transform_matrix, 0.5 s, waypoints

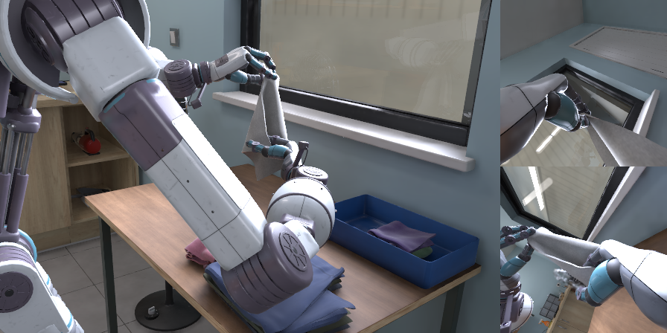R 588 60 260, -40 91 15, 91 40 -1, 25, tips 22 35 153, 30 80 154, 6 81 154. L 645 82 445, 92 -23 -33, -15 55 -82, 0, tips 21 -45 155, 30 -63 155, 6 -61 154. Base. Camera -205 -988 619, 56 77 -31, 81 -59 2
right matrix: 0.070 0.914 -0.398 0.588 -0.130 0.404 0.905 0.060 0.989 -0.012 0.147 0.260; gripper: 0.025; thumb: 0.022 0.035 0.153; index: 0.030 0.080 0.154; middle: 0.006 0.081 0.154
left matrix: -0.371 -0.151 0.916 0.645 -0.801 0.552 -0.234 0.082 -0.470 -0.820 -0.325 0.445; gripper: 0.000; thumb: 0.021 -0.045 0.155; index: 0.030 -0.063 0.155; middle: 0.006 -0.061 0.154
base: 0.000 0.000 0.000

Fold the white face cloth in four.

right matrix: 0.082 0.909 -0.409 0.584 -0.151 0.417 0.896 0.066 0.985 -0.012 0.172 0.260
left matrix: -0.371 -0.151 0.916 0.645 -0.801 0.552 -0.233 0.082 -0.470 -0.820 -0.325 0.445; thumb: 0.023 -0.063 0.149; index: 0.029 -0.053 0.152; middle: 0.006 -0.058 0.153
